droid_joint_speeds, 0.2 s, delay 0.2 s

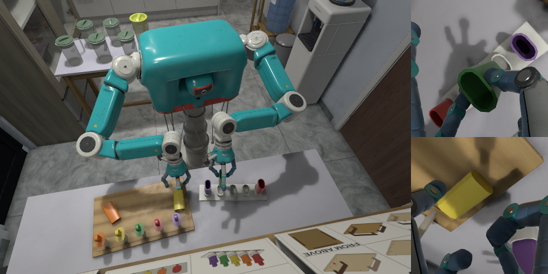R joints 52 44 -59 119 48 -96 -7, 430 -176 873, 32 -4 -95, 12 99 0, 56, tips 0 -50 123, 19 0 91, 0 20 123, -19 0 91. L joints 75 21 -62 99 -128 92 -22, 482 -10 966, 43 -11 -90, -28 -96 -2, 21, tips 0 16 122, 75 0 122, 0 -18 123, -75 0 122. Torso joints 452. Base. Camera 810 -175 1732, -55 16 -82, 28 96 0

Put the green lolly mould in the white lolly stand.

[-0.06, -0.09, -0.10, -0.39, -0.14, 0.30, -0.19, 0.55, 0.000, 0.000, 0.000, 0.000, 0.000, 0.000, 0.000, 0.000, 0.000, 0.000, 0.000, 0.000, -0.25, -0.08, -0.14, -0.11, -0.27, -0.19, -0.03, 0.95, 0.000, 0.000, 0.000, 0.000, 0.000, 0.000, 0.000, 0.000, 0.000, 0.000, 0.000, 0.000, 0.003, 0.000, 0.000, 0.00]
